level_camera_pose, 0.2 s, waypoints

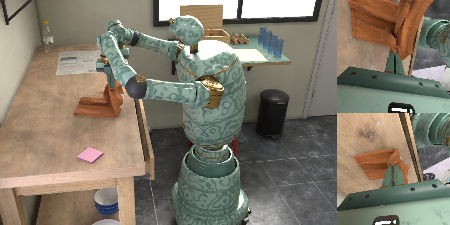R -242 692 1623, 0 100 -9, 100 -1 -4, 6. L -253 692 1482, 1 100 8, 100 -1 -4, 2. Base. Camera 1737, 1 49 87, 100 -1 0
R439673656500600491600499496006 L437673621501600508600499496002 B500500500

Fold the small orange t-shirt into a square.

R435675656500600491600499496007 L432675621501600509600500496000
